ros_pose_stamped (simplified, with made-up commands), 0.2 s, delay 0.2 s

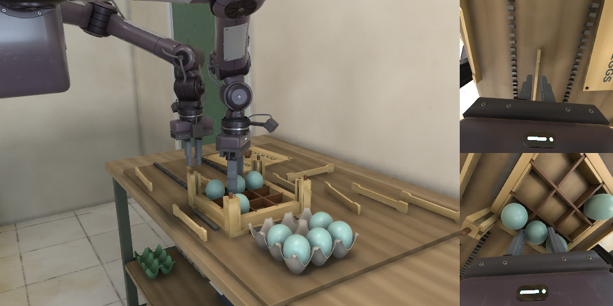R 490 -14 65, -5 -1 -100, -74 -68 4, 44. L 486 199 65, 0 0 -100, 100 -6 0, 16. Base. Camera -20 -838 416, 50 82 -28, 85 -52 -3
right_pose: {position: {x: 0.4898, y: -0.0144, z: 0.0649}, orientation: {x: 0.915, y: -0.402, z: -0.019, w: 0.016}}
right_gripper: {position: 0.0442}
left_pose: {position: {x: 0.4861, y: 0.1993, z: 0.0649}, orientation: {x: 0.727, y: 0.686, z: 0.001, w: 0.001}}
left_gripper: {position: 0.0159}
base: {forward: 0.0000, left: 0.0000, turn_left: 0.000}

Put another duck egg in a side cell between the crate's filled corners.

right_pose: {position: {x: 0.4901, y: -0.0144, z: 0.0808}, orientation: {x: 0.915, y: -0.402, z: -0.018, w: 0.015}}
right_gripper: {position: 0.0363}
left_pose: {position: {x: 0.4862, y: 0.1995, z: 0.0648}, orientation: {x: 0.727, y: 0.686, z: 0.001, w: 0.001}}
base: {forward: 0.0000, left: -0.0001, turn_left: 0.000}
